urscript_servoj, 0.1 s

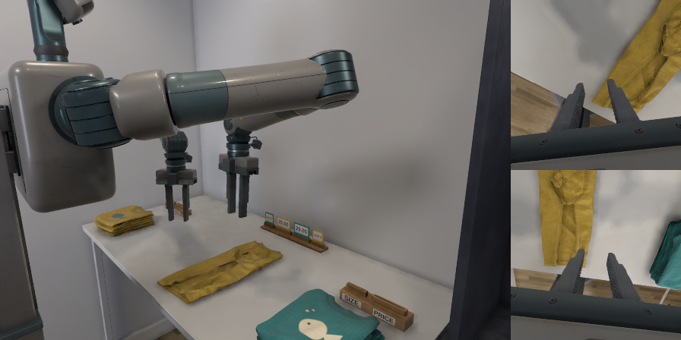R joints 100 34 -111 126 -88 73 -90, 451 -132 249, -7 -1 -100, 1 -100 1, 41. L joints 88 34 -111 134 -105 72 -37, 390 119 178, -5 -5 -100, 64 -76 0, 42. Torso joints 842. Base. Camera -114 -859 582, 64 73 -22, 75 -66 -2
servoj([1.7453, 0.5871, -1.9380, 2.2038, -1.5384, 1.2741, -1.5745]) # right
rq_move(173) # right
servoj([1.5345, 0.5913, -1.9436, 2.3474, -1.8361, 1.2588, -0.6508]) # left
rq_move(172) # left
set_torso([0.842])
set_base([0.000, 0.000, 0.0000])

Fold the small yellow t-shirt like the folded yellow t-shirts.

servoj([1.7334, 0.5923, -1.9424, 2.2194, -1.5625, 1.2610, -1.5068]) # right
servoj([1.5225, 0.5853, -1.9432, 2.3468, -1.8484, 1.2602, -0.6162]) # left
set_base([0.000, 0.000, -0.0001])
